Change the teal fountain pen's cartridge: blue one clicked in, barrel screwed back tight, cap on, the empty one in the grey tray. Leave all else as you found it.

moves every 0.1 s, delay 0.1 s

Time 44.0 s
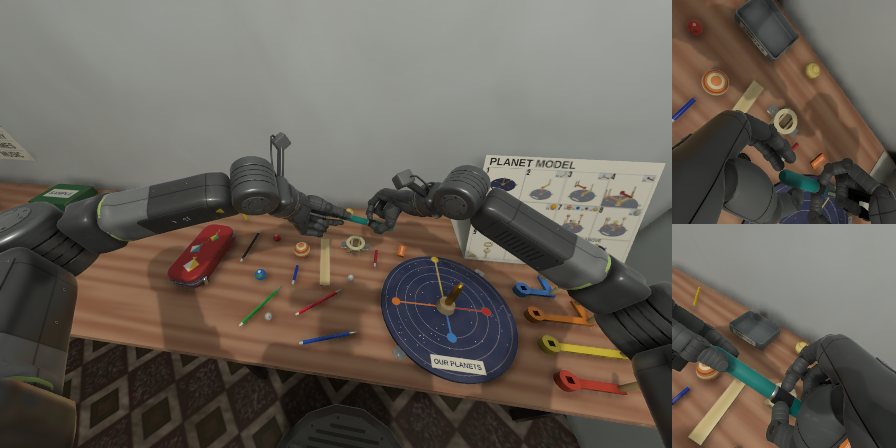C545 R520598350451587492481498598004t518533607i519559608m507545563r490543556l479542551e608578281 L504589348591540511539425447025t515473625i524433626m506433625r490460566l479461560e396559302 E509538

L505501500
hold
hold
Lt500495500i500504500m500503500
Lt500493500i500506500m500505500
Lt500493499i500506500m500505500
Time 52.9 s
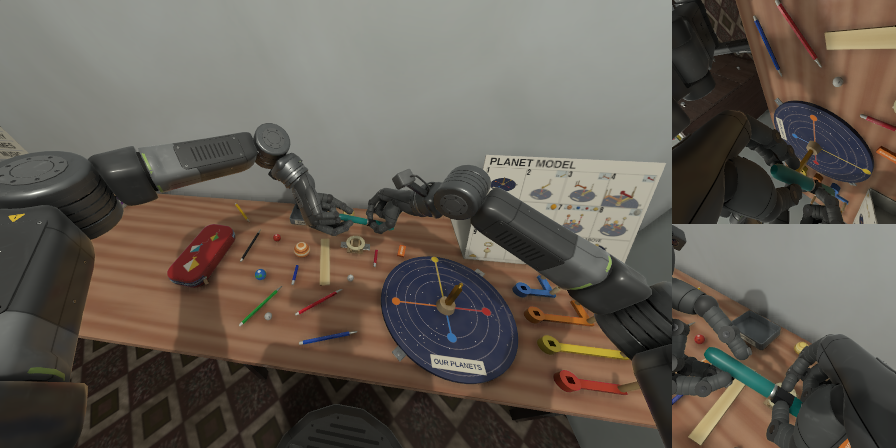C545 R520597350451587492481498598004t518533607i518559609m507545563r490543556l479542551e608578281 L505589348591539512516440578014t515470625i525442626m506440626r490457556l478459551e410544310 E509538

L500498498538517505500t500505500i499490500m500492500r500502507l501502506
L500500498546520506500i498496500r500500504
L500499499551522506500r500500504l500500503
L499498500551522506500r500500502l500500502e488482488
L499498500549520506500r500500502l500500502
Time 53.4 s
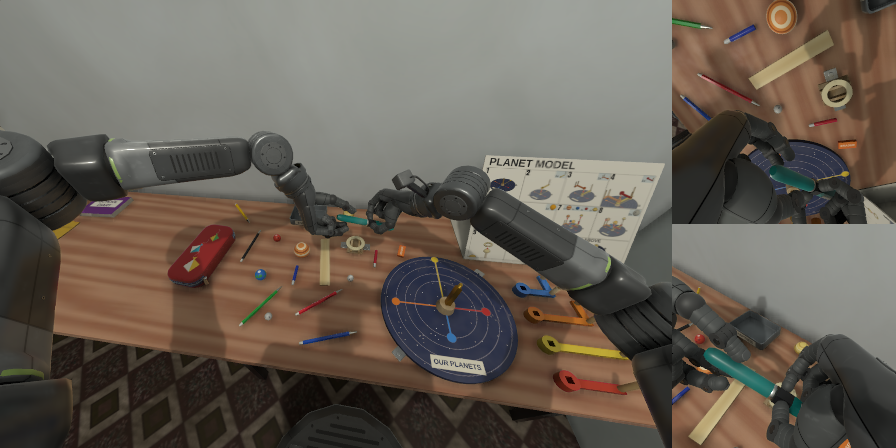C545 R520598350451587492481498598004t518533607i518559609m507545563r490543556l479542551e608578281 L505590348591539511539408508030t515476625i524431625m506431625r490458563l478460557e406536306 E509538

L500498499546519506500e492484490
L500499499542518505500r500500502
Re500501500 L501499499541518505500r500501501l501500501e486521497
L501500498540518505500r500501501e479547498
L500499500544518505500e477563495
